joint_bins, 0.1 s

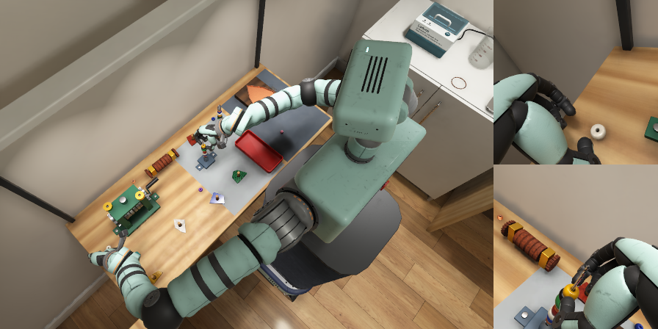R joints 53 10 -60 94 45 -87 105, 430 141 943, -6 36 -93, 99 16 0, 9, tips 15 23 91, 15 52 92, 6 37 59. L joints 18 88 -60 85 22 -24 141, 408 604 850, 34 -22 -91, -54 -84 0, 18, tips 14 -18 90, 14 -60 91, 6 -36 62. Torso joints 323. Base. Camera -21 432 1970, 26 -31 -91, -71 -70 3

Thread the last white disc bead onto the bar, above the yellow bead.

128 128 128 128 128 128 128 57 128 128 128 128 130 129 128 128 129 128 128 128 128 128 128 128 58 128 128 128 128 128 128 128 128 128 128 128 128 128
